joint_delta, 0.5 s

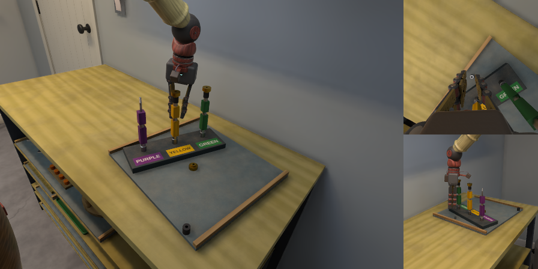R joints 12 37 34 61 8 47 -40, 724 -114 96, 3 9 -100, 39 -92 -8, 23. Torso joints 322. Base. Camera 107 -547 496, 74 40 -54, 51 -85 8

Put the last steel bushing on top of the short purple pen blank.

R486511507496439497130500 B500500500
